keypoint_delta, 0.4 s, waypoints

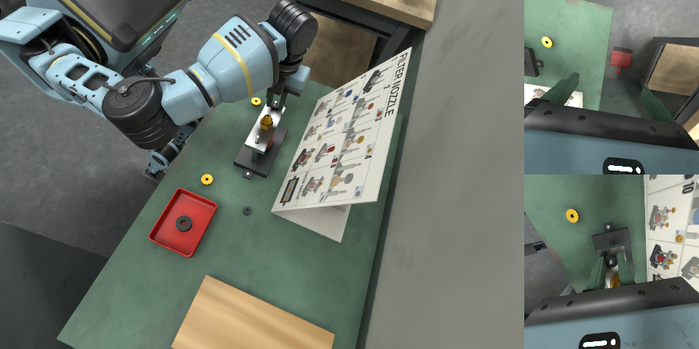R 88 517 452, 0 100 0, 92 0 -39, 21. L 145 454 743, 0 100 0, 43 0 90, 110. Base. Camera 650, 9 90 43, 99 -10 0

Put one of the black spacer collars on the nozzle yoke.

R499507501508499496493499502 L500500500 B499500500
